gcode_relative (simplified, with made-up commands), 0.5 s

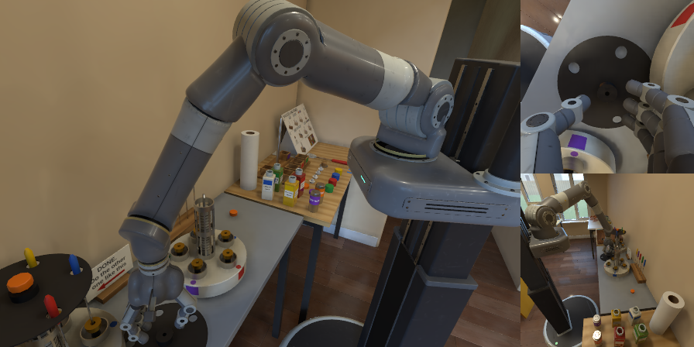R 593 215 66, 1 0 -100, 98 20 0, 52, tips 0 -39 176, 30 37 178, 0 36 178, -30 37 178. Base. Camera 369 643 677, 3 -90 -44, -100 -6 5

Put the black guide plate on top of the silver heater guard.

G91 G1 X0.6 Y0.7 Z-17.1 A0.3 B0.3 C0.0 S52.3
